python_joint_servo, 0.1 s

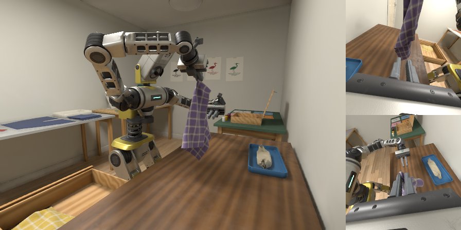R joints -25 134 42 97 1 63 -68, 406 -105 1236, 1 84 -54, 100 -2 0, 8. L joints 48 60 -46 109 133 -59 117, 410 113 1025, -1 -95 -32, -100 1 0, 15. Torso joints 380. Base. Camera 666 -860 1203, -46 87 -17, 89 46 0
right.servo_j([-0.435, 2.347, 0.729, 1.693, 0.025, 1.101, -1.184])
right.gripper.move(0.008)
left.servo_j([0.843, 1.048, -0.798, 1.896, 2.321, -1.034, 2.044])
left.gripper.move(0.015)
torso.move(0.380)
base.move(0.000, 0.000, 0.000)

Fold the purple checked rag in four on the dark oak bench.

right.gripper.move(0.000)
